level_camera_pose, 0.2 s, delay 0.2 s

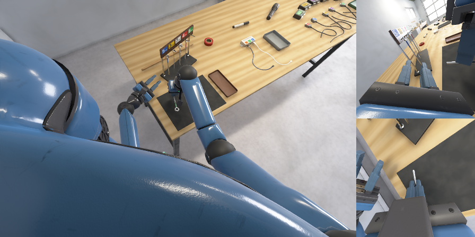R -23 694 459, -26 94 24, 96 22 18, 4. L -117 661 519, 56 9 82, 60 64 -48, 26. Camera 772, 0 91 41, 100 0 0
R494673365474594524596522518004 L471665380556509582560564452026

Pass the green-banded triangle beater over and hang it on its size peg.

R506669370463592513592538497000 L488652380570501572549573452026
